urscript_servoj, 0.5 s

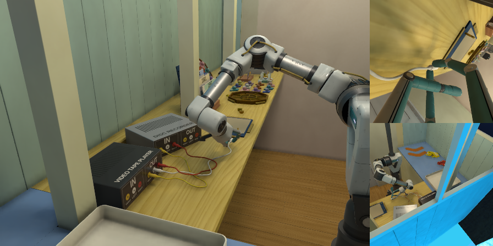R joints 119 15 -130 96 -84 108 -19, 478 -235 32, -4 -81 -59, -3 -59 81, 36, tips 0 52 156, 10 3 200, -10 2 200. Torso joints 303. Camera 237 888 553, 35 -87 -36, -93 -36 -3
servoj([2.0772, 0.2644, -2.2712, 1.6829, -1.4713, 1.8877, -0.3362])
rq_move(203)
set_thumb([0.000, 0.052, 0.156])
set_index([0.010, 0.003, 0.200])
set_middle([-0.010, 0.002, 0.200])
set_torso([0.303])

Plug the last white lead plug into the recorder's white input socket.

servoj([2.1229, 0.1352, -2.2235, 1.7034, -1.6331, 1.7908, -0.5602])
rq_move(218)
set_thumb([0.000, 0.052, 0.157])
set_index([-0.001, 0.005, 0.197])
set_middle([0.002, 0.006, 0.197])
